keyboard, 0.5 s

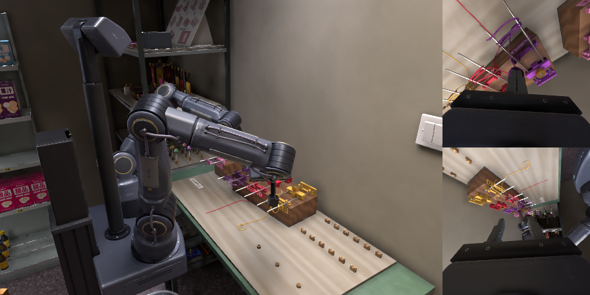R 122 440 840, -4 62 79, -100 1 -6, 50. L 90 561 1170, 28 94 19, 15 -24 96, 0. Base. Camera 1522, -1 37 93, 100 2 0

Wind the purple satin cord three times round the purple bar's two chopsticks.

L> a29 f13 w16 e33 j13
